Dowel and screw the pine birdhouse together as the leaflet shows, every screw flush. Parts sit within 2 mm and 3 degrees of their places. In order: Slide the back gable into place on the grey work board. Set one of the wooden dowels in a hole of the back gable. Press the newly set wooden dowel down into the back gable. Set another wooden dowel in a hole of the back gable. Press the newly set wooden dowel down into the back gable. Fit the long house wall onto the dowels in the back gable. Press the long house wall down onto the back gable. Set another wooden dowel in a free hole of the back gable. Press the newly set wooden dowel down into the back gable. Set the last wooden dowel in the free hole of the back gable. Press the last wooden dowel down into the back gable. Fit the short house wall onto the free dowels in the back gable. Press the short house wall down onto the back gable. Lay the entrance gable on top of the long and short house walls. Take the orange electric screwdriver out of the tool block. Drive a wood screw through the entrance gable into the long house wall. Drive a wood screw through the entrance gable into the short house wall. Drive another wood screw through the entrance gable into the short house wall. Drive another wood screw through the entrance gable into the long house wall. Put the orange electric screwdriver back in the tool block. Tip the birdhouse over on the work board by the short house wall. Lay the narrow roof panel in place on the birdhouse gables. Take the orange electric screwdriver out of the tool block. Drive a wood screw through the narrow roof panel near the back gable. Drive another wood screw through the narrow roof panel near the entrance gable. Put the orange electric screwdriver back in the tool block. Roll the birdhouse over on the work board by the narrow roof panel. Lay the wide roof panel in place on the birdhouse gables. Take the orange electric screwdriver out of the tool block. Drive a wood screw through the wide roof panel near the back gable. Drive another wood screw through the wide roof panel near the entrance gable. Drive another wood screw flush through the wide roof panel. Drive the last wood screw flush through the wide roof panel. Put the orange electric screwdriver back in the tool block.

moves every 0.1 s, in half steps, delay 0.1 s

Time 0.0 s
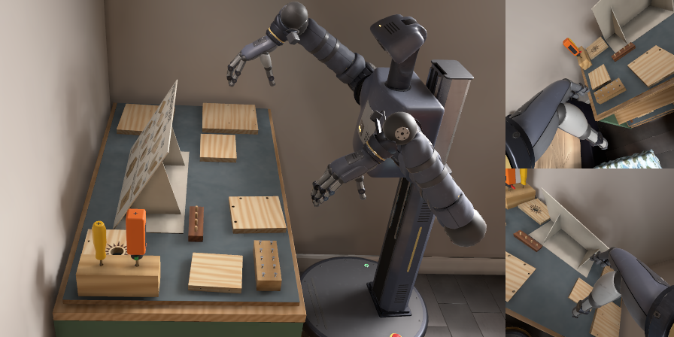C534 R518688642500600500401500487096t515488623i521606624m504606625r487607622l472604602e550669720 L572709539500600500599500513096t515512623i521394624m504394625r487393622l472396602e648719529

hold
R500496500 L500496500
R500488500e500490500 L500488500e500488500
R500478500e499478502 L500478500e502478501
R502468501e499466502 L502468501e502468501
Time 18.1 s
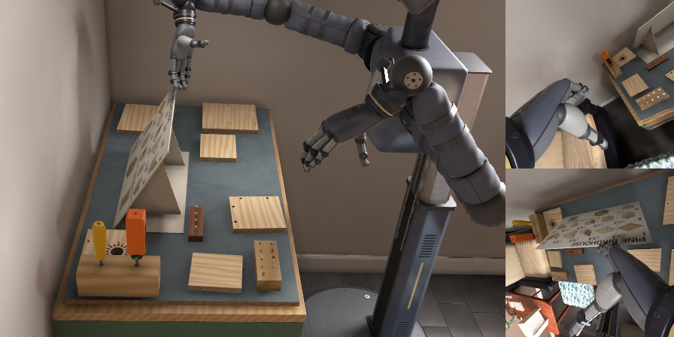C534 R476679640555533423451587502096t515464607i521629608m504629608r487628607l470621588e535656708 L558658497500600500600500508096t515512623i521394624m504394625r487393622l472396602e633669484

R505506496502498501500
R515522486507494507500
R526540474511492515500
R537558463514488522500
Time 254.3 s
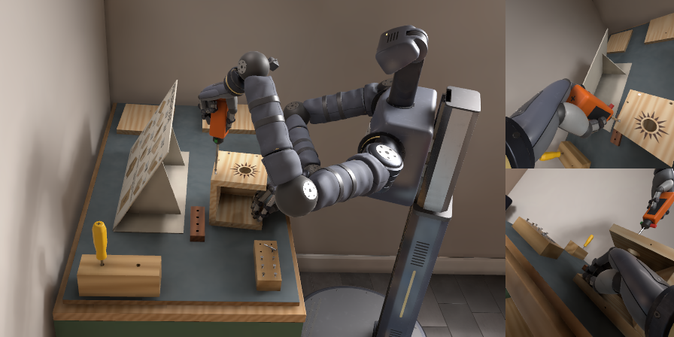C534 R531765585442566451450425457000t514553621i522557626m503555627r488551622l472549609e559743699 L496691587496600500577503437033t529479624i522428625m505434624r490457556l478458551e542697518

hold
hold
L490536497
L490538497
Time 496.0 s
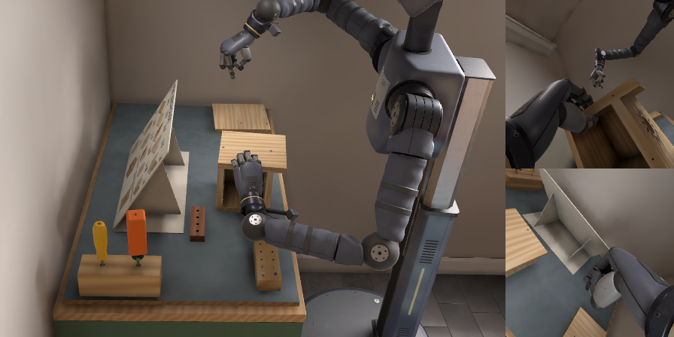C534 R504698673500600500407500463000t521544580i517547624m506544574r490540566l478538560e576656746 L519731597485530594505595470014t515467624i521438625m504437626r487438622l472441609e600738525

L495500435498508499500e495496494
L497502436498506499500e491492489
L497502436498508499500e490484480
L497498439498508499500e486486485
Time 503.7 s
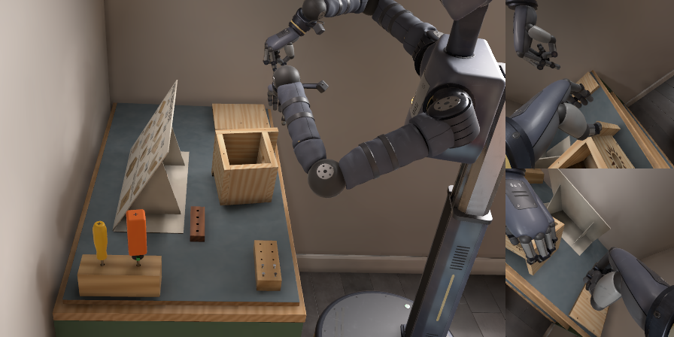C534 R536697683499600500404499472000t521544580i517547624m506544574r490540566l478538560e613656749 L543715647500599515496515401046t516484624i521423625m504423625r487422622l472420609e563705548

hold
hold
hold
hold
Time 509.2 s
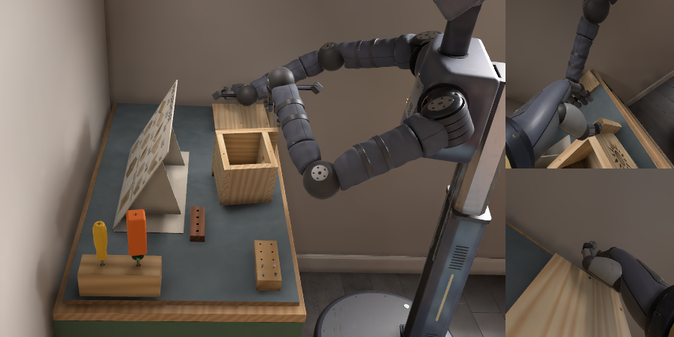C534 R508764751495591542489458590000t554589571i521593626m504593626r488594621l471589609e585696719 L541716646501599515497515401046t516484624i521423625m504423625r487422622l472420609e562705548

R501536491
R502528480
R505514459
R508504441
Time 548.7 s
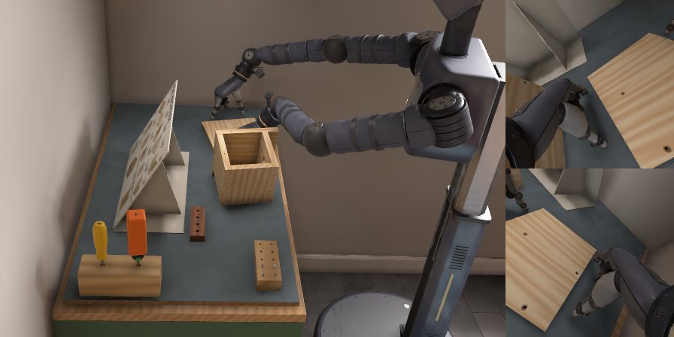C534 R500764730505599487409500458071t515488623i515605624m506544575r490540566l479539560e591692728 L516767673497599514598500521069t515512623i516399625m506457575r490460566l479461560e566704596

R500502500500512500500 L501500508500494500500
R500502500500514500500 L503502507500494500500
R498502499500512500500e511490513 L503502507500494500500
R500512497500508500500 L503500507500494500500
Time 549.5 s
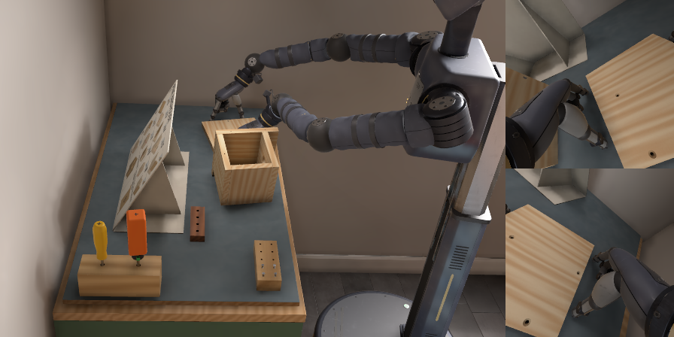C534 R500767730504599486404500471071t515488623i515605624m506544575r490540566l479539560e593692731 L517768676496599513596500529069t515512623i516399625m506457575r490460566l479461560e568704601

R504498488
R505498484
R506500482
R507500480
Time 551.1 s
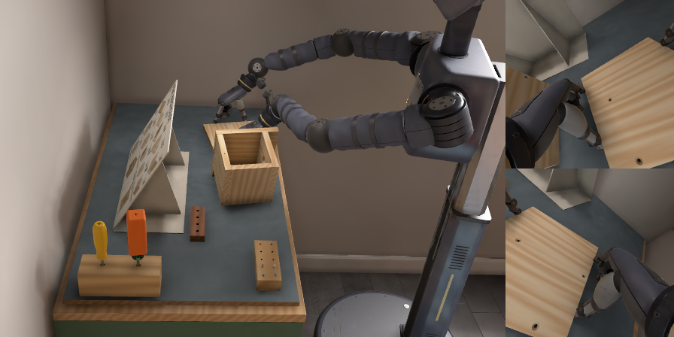C534 R503767722503599487404499472071t513488622i513605624m506544575r490540566l479539560e597689736 L517768675496599513596500529073t511513622i513393623m506457575r490460566l479461560e568704600

R502450487t510503501 L501446508t511499501
R502446487t509502501 L501442508t512499501i506497500
R502460484 L501456508
Rt506501500 Lt513500500i506500500
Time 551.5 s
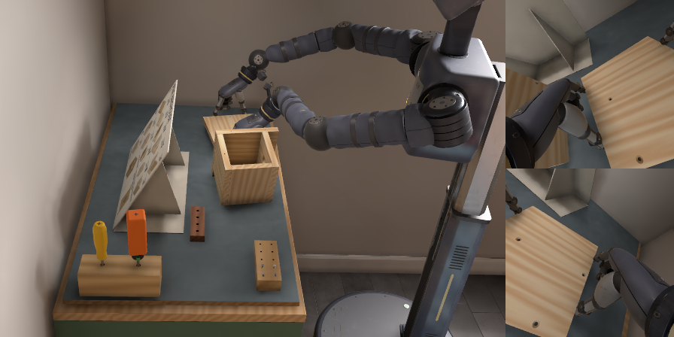C534 R503757722503599487404499472070t514490623i515607623m506544574r490540566l479539560e598682739 L517758674496599512596500529072t512511623i514391622m506457575r490460566l479461560e565700598

Rt505502500i506499501 L500492510
Rt505501500 Lt513500500i506500500
Rt507501500
R503496485t505501500i506498501 L502492511t513498501
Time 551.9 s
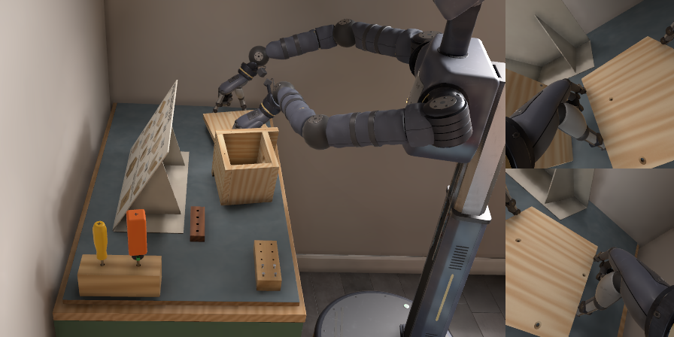C534 R503756722503599487404500472070t512491623i515607623m506544575r490540566l479539560e598682739 L517757674496599512596500529072t515513622i515395624m506457575r490460566l479461560e565700598

Rt507501500
Lt511497501
Ri506497502
R501486481 L500482507t510496501
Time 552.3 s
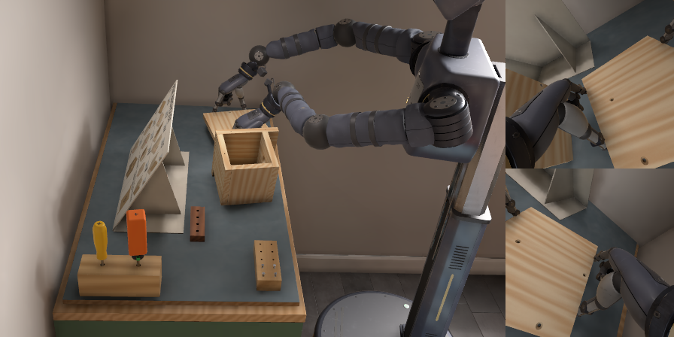C534 R503756723503599487404500472069t510491622i515607623m506544575r490540566l479539560e598682739 L517757674496599512596500529072t516514622i515396624m506457575r490460566l479461560e565700598

R502466477t504501501 L502460504502500501500i505496499e490478497
R503442475t508501501i506496502 L503436502e485468494
R505422476498494499500t507501501 L503418502e480458493
R505412476t509501500 L503408502503500500500t509497501i505497499e477442494
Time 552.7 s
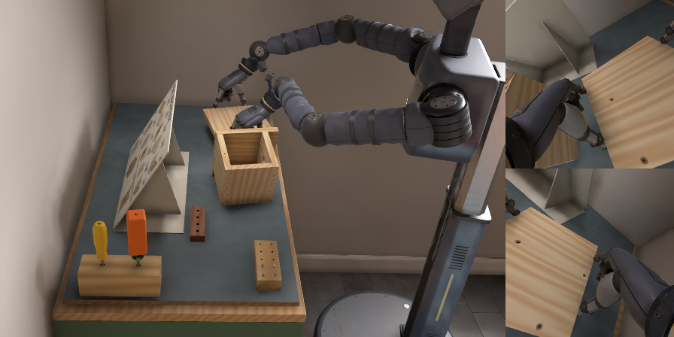C534 R503747721503599487404499472069t510491623i515607623m506544575r490540566l479539560e600675742 L517748673496599512596501530072t516513623i515394624m506457575r490460566l479461560e562694595

R503410475 L503406502504498501500e479438495
R504412471500494500500t504501500i507496502 L504408498e480434490
R504414461501492498500t507501500 L507410490503498500500t510497501e481430482
R503418445501488498500t504502501i507495502 L512418474504494501500e481430469
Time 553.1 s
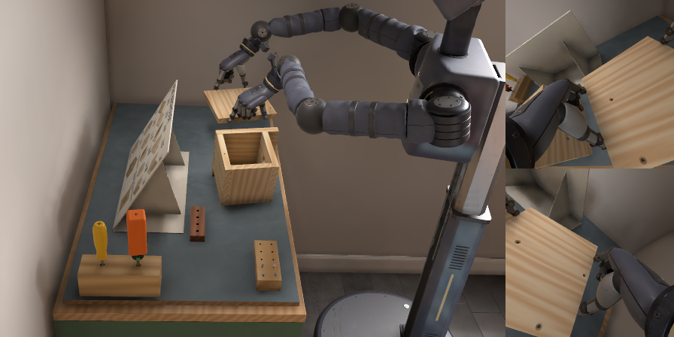C534 R503731719503599488404499471069t510491622i515607623m506544575r490540566l479539560e601668743 L518732672495599513595500531072t515513623i515395624m506457575r490460566l479461560e558684593

R504426426503484500500t509501501 L516430457504490501500t509496501e482446460
R504444409504482498500e481466482 L519448442506488499500e483470448
R504462399504480498500e472472474 L522466432507486500500t508496501i506496498
R504476392504480498500i507496502e469476471 L523482428507486500500t508496501
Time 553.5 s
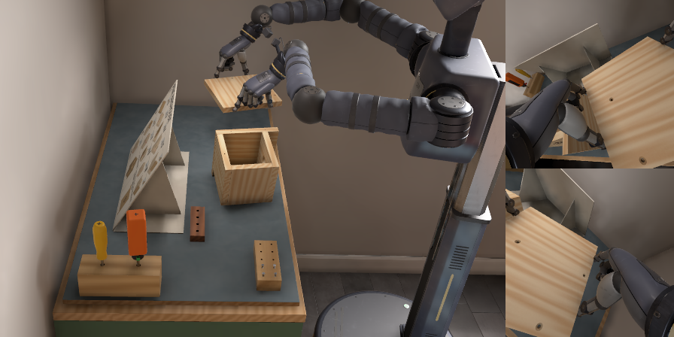C534 R503716708504599491407501464069t510491622i515606623m506544575r490540566l479539560e599660741 L521718662495599515592499538071t514512623i515395624m506457575r490460566l479461560e554673583

R506488389506478499500t507501500e467482467 L524494426508486499500t507496501i506495498e494492429
R506492389506478499500t508501500e464488464 L523498428507484500500i506495498e492472430
R506494389506480499500e463484459 L523498428507484500500t506497500e499466433
R509496388504478498500t503501501 L523498428507484500500
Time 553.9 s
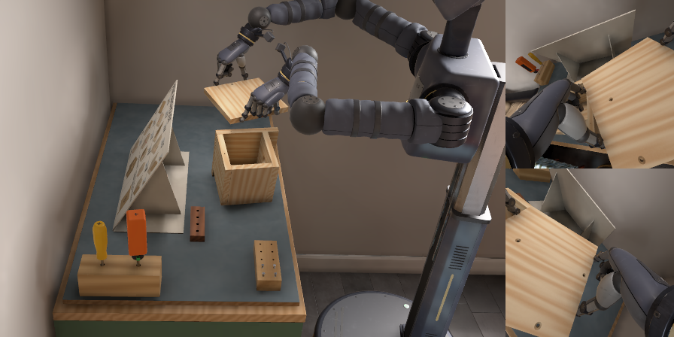C534 R503712687505600496412503453069t511491622i515605624m506544575r490540566l479539560e593656735 L527716644493598519587497549070t513511623i515394623m506457575r490460566l479461560e552671567

R509496388504478498500t507501501 L524500426507484500500t506498500
R509500388507478497500t506501501 L523502428507484500500t508499500i507496498
R509502388507478497500t507501500e461492442 L520504428507486500500e515470432
R511504389506478499500t503501500e461490437 L520508428507486500500i507496498e515468432
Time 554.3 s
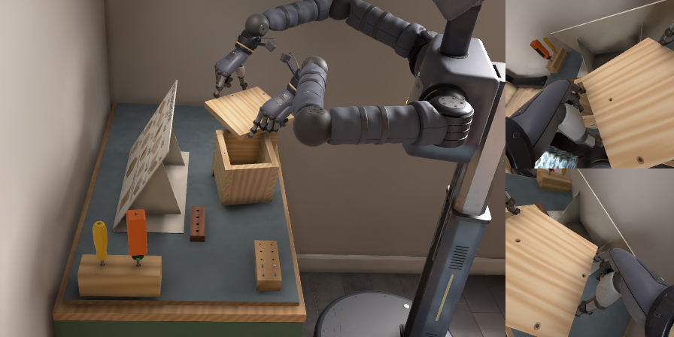C534 R503712666506600502419506442068t512491623i515605624m506544575r490540566l479539560e585654725 L532717627490597522580494560069t512509622i515393623m506457575r490460566l479461560e553671551

R514506389506478499500t507501500e464494434 L520508428507484500500t506500500e519496432
R514514389504480498500t506501500e464502430 L520514431507484500500e524514433
R513520391504480498500t507501500i508496501 L518520431506486502500e526516437
R511528409504482498500t502502501i507496502 L511528447506488502500t507499501e523516448
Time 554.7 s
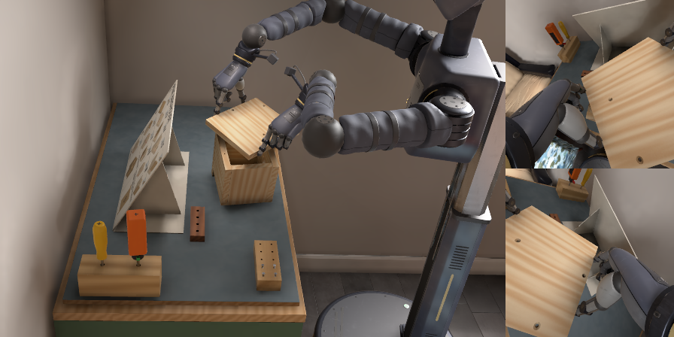C534 R504713645506600507427509433068t512491622i515605624m506544575r490540566l479539560e577653711 L538721610488596526571490569069t512509622i515392623m506457575r490460566l479461560e557669536

R512536439504486498500t506501501i507496502 L505534469506492502500
R511540468501490498500i507495502 L499532492i508496498
R509536487i508493502 L495526506
R510522493t504501500 L492516511t508500500
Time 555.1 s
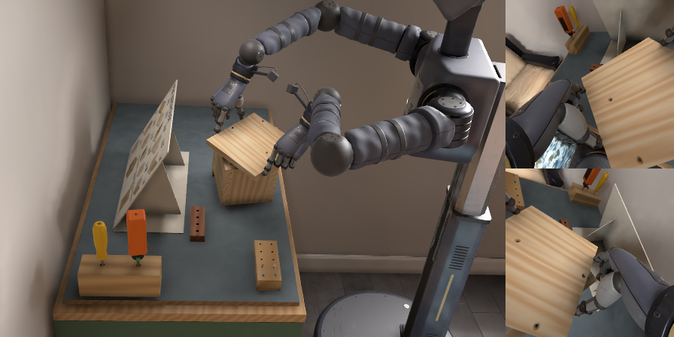C534 R504721633506599511432512428068t513491623i515604624m506544575r490540566l479539560e573656702 L541729601486595528566488574069t511508622i515392623m506457575r490460566l479461560e561674527

R511510491t504501500i507495502
Rt506501500i507495502
Rt504501500i507493502
Rt505501500
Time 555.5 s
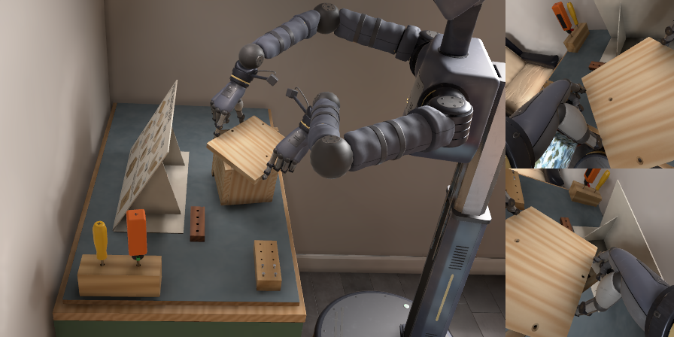C534 R504723634505599510432511428067t513491622i515602625m506544575r490540566l479539560e573658702 L541732601486595527566488574069t512509622i515392623m506457575r490460566l479461560e561675528

Rt504502501i507493503
Ri507492503
Rt506501501
hold
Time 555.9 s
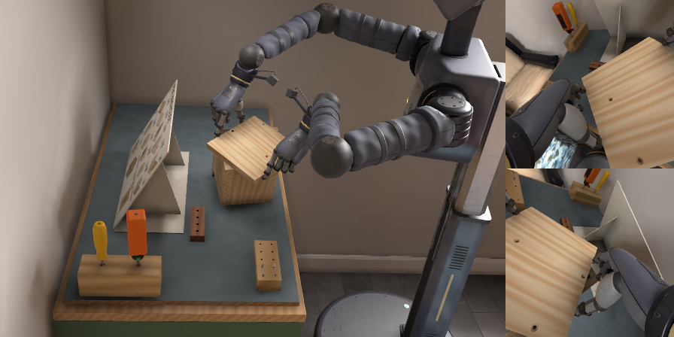C534 R504723634505599510432511428066t513490622i515600625m506544575r490540566l479539560e573658702 L541732601487595527566488574069t512508622i515392623m506457575r490460566l479461560e561675528

Rt505501500
Ri507495501
Rt506502500 Lt509500501i507496499
Ri507496501
Rt505501500
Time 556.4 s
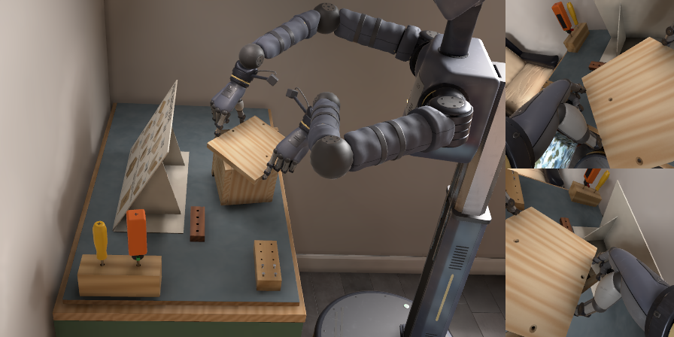C534 R504723634505599510432511428066t515491622i515599625m506544575r490540566l479539560e573658702 L541732601487595527566488574069t511509622i515392623m506457575r490460566l479461560e561675528

Rt504501501 L491494509500500503500i507497499
Ri507495502 Li506498499
Li506499499
Rt506501500i507494502 Li506499499
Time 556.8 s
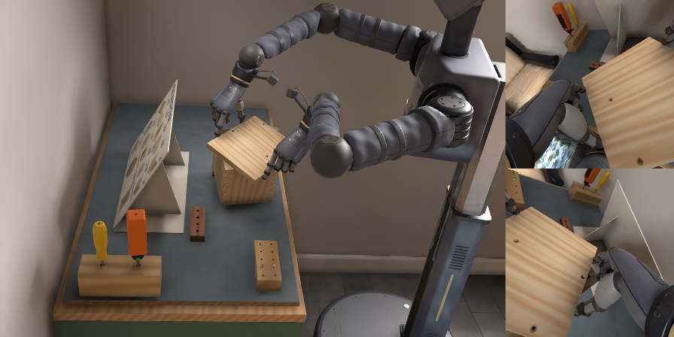C534 R504723634505599510432511428066t514491623i515599625m506544574r490540566l479539560e573658702 L541731601487595527566488574069t511509622i515393623m506457575r490460566l479461560e561675528

Rt507501500
Rt505501500
Rt506501500
Rt505501500 Lt510499501
Rt505500500 Li507496499
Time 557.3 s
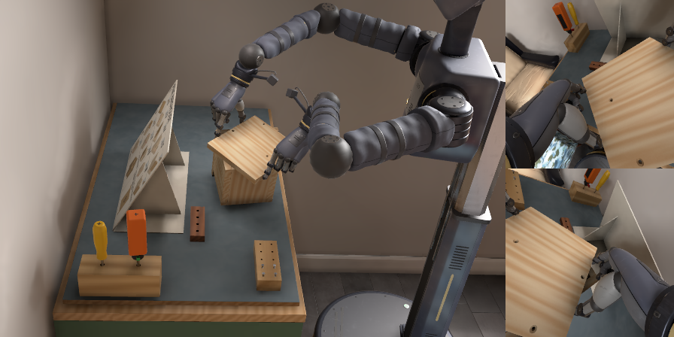C534 R504723634505599510432511428065t514491623i516599626m506544575r490540566l479539560e573658702 L541731601486595527566488574069t511510622i515394623m506457575r490460566l479461560e561675528

hold
Li506496498
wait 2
R498500506500496497500 L506494495502502504500
R490492520500500497500 L520492482502506504500
R495470521500506500500i504496501 L512476477500512503500
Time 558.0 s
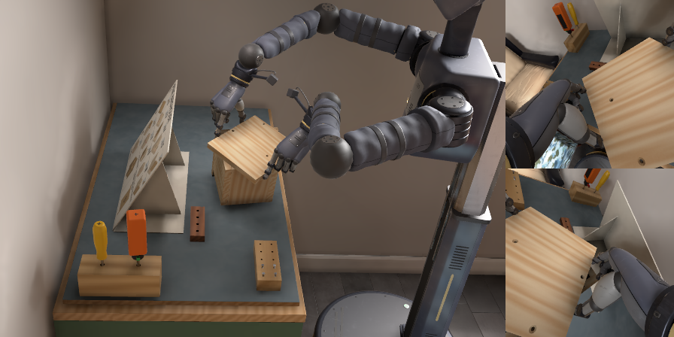C534 R503723635506599510432511427064t517491623i520596627m506544575r490540566l479539560e573658703 L542731600485595528567489573069t517510623i519394624m506457575r490460566l479461560e562675525

R505450514500514503500t498498501i498504499 L497462473499520504500t499501500i499497499
R525458520500530507500t497497500i494510497 L477470466497536508500t495503500i495500500
R542478530497548510500i494511497e533428539 L461490462497550510500e563480420
R551490532497556510500e535436537 L451500465497556510500t496502500i496502500e569486422
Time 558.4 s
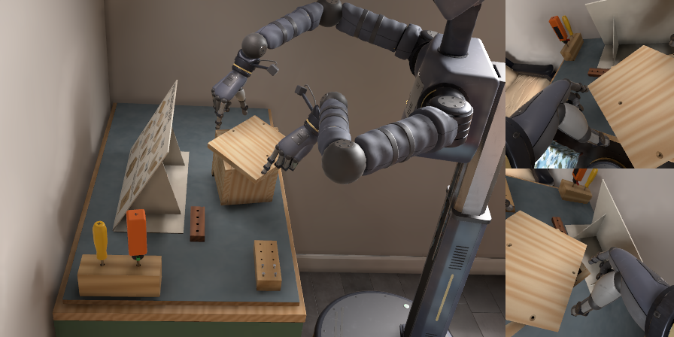C534 R504715639504599509423509437067t517489623i520598626m506544575r490540566l479539560e575651707 L541725595487595529579492561071t519511623i519392623m506457575r490460566l479461560e568672516

R556494528497560510500t499499500i498503499e528462533 L447500471497558510500e564494432
R558498522497562510500 L441500479498560513500e554494450
R560502516496562512500 L436502486498562513500
R563502506496562512500 L434500492497562510500
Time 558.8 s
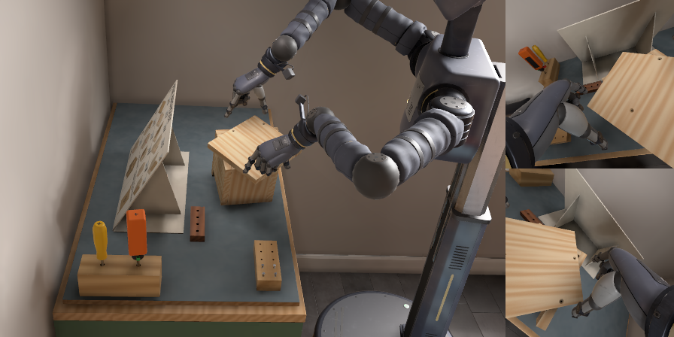C534 R517714645499600506403500476072t515487623i515605624m506544574r490540566l479539560e582641714 L529725589493595532598500521072t515513623i515395623m506457575r490460566l479461560e582669502

R566502498497564510500 L434496499499560512500
R563504491497562510500e482482453 L437496509499560512500
R559506486497558510500e477488439 L439498515499558512500
R555510483499554509500e475498432 L443496518499552512500
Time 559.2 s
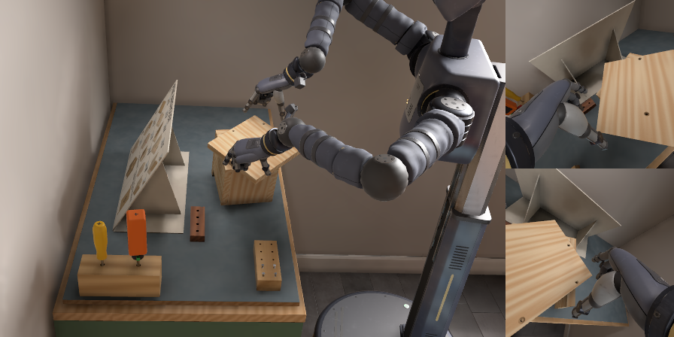C534 R530714645491599505403490523072t515488623i515605624m506544575r490540566l479539560e581637708 L516725588501595531596508475072t515513623i515394623m506457575r490460566l479461560e583667501

R554512480500552507500e474506430 L447496519497548510500
R544516480500546507500e476512434 L455500522499544512500
R530526482499536504500 L470512525501534508500
R516532485499524502500 L485524524499522504500
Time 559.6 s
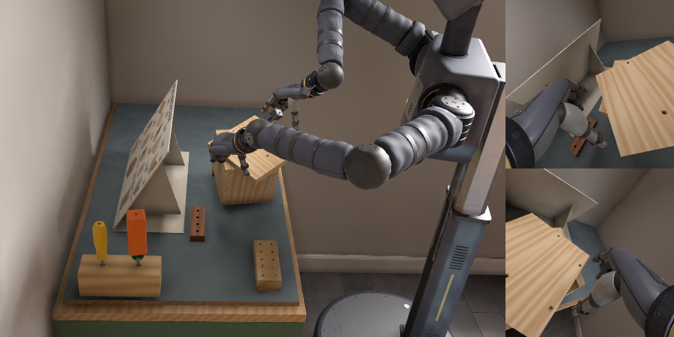C534 R542717641486599508422484560072t515488623i515605624m506544574r490540566l479539560e575639692 L503725593505595530578515439072t515513623i515394623m506457575r490460566l479461560e574669509

R501534491 L499530522
R495530496 L505526516
R497516500500500500500
hold
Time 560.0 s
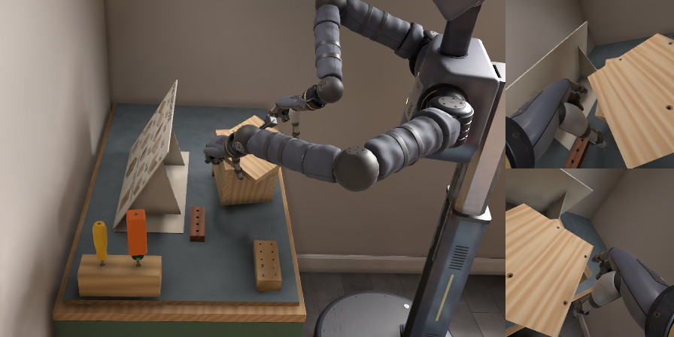C534 R542723639486599509426484566072t515488623i515605624m506544574r490540566l479539560e573642689 L503730597506596529573516434072t515513623i515394623m506457575r490460566l479461560e572671511

hold
L501500498
hold
hold
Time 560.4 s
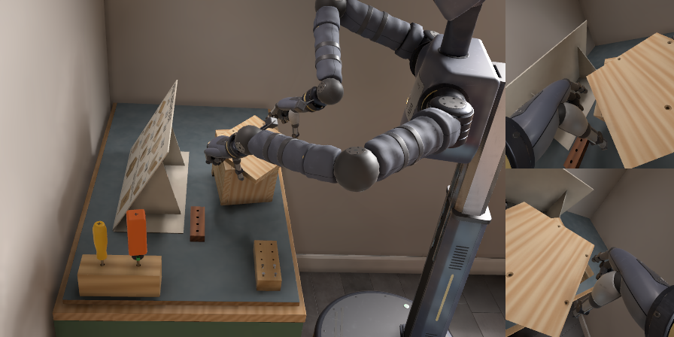C534 R542724639486599509427484566072t515488623i515605624m506544574r490540566l479539560e573643689 L503730597505596529574516434072t515513623i515394623m506457575r490460566l479461560e572671511

hold
hold
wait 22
R495500496 L505498506
R493500493 L512498511
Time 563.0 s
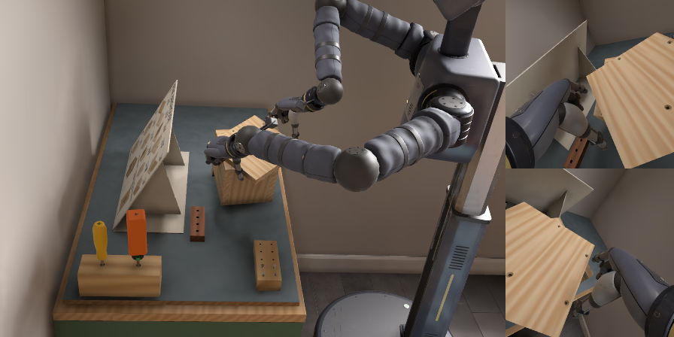C534 R542724639486599509427484566072t515488623i515605624m506544574r490540566l479539560e573643688 L503730597505596529574516434072t515513623i515394623m506457575r490460566l479461560e572671511

R491500491 L512498511
R491500491 L510498510
R491502489 L510498510
R488500489500498500500 L512498511500498500500
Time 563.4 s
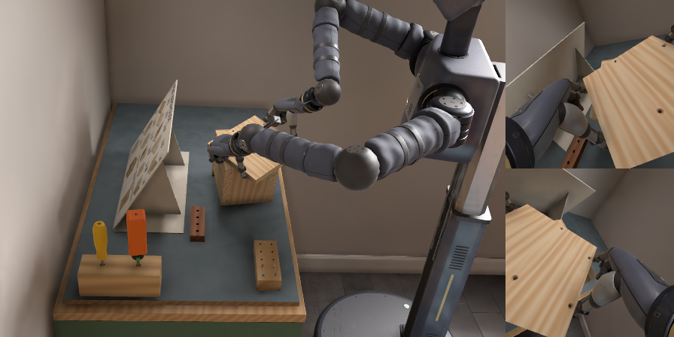C534 R541724638486599509426484566072t514487623i515605624m506544574r490540566l479539560e573644687 L505730599505596529574516434072t515513623i515394623m506457575r490460566l479461560e572671511

R487490493500492500500 L514490505501494498500
R487482498500484497500t505501500i503500500 L517484497502486497500t505500501i503500501
R478480506501472496500t507501501i505501501e512478531 L526488492502474494500t507500501i505500501
R469486512500460493500t508500501e516480546 L535496489501464491500t509500501i506500501
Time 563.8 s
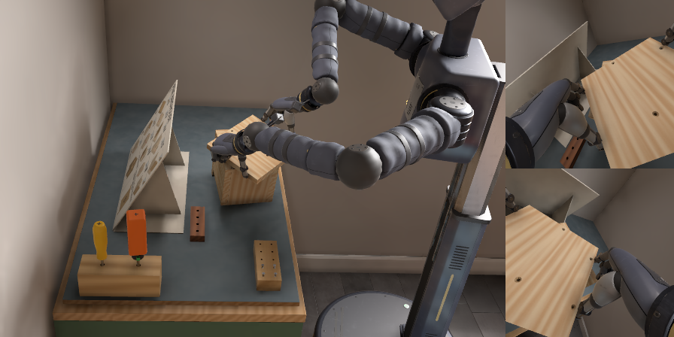C534 R538722637488599509421485559071t511488622i512605624m506544574r490540566l479539560e574641690 L507729598504595530580515441071t510512622i512394623m506457575r490460566l479461560e575667508

R463490513500454493500i506502500e517484552 L540498489501458491500
R459490510500452493500t509500501e516492553 L540500492503456492500t510500501i507501501
R456492506501450491500t510500501i506501501e515500551 L540500497504454491500t510500501i507501501
R457494501501450491500t511500501i507501501e514504542 L542500500504454491500t511500501
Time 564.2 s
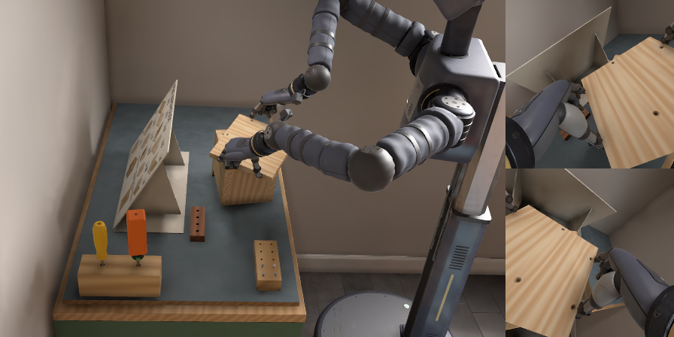C534 R531721641491599507407489534071t511488623i513606623m506544574r490540566l479539560e577639699 L514729594501595531594510467071t511512623i513394623m506457575r490460566l479461560e579667505

R458494497500452493500t511500501e511504535 L544498504503456492500i507500501
R459496492500452493500t512500500e507506525 L543496509503456492500t512500500
R462498487499454492500e503510517 L538496513503460492500i507501501
R468502487499458492500t512499500i506500501e500512510 L534498515505464494500t512501500i507502501
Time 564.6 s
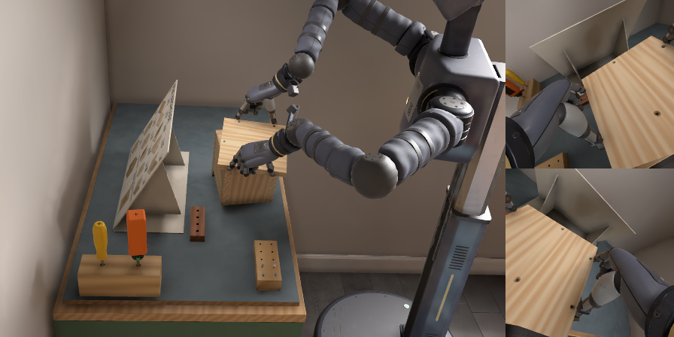C534 R522720642496600507400496500071t512489623i515606623m506544574r490540566l479539560e579640707 L522730592496595532600504502071t512512623i514394623m506457575r490460566l479461560e580670504

R479510488498472496500t512499500 L523504516502476497500t513500500
R493518490498486499500 L510512517501490498500t514500501i506502501
R501512491t512500500 L505508511t513500501i506502501
R505504494 L504500505i505503501
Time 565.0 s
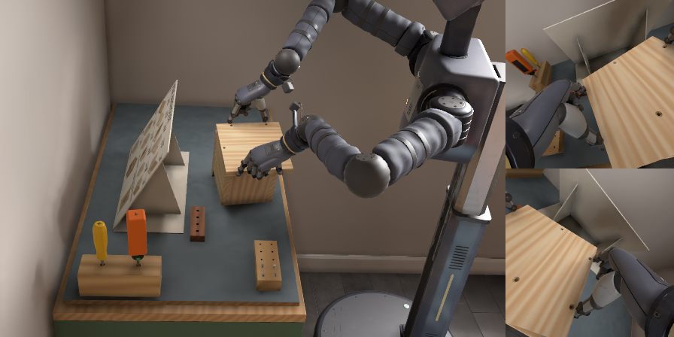C534 R516722643498600507402500480072t514487623i515605624m506544574r490540566l479539560e579643710 L527732593493595531598500522071t514513623i516396624m506457575r490460566l479461560e577672506

R504502498 L505500504i505504501
R503502500498498499500t511501500 L504500501i503504502
R500500503t511501500 L504500498t508501500i502505502
R501500506t508501500 L502500497t506501500i502506502
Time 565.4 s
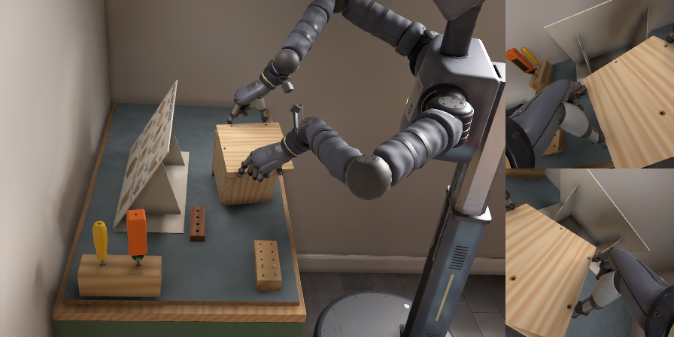C534 R516722644498600506402499479072t518487623i518605624m506544574r490540566l479539560e580643711 L527733592492595532598501522069t519512623i518398625m506457575r490460566l479461560e578672505

R501498506t506502500 L504502495t504501500
R501498506t504502500i497501499 L504502495t501501499i501502500
Rt502501500i495501499 L502500497t499501500i498500500
Rt500501500 Lt498501500i496493498
